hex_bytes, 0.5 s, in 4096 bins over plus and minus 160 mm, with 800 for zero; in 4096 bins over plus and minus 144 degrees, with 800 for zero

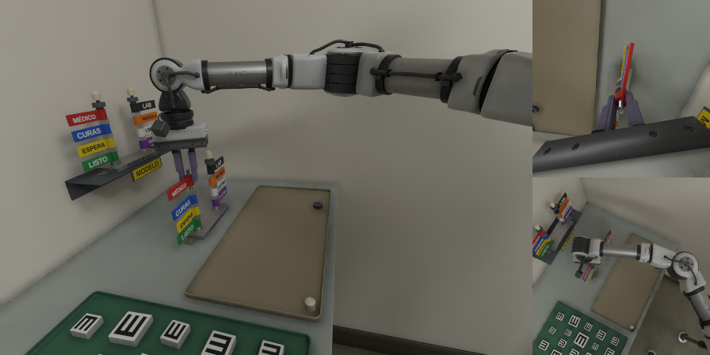R -196 222 569, 0 100 0, -99 0 -14, 18. Camera 381, -2 38 92, 100 5 0

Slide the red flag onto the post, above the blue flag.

7FE7FE8C9800800800FF0
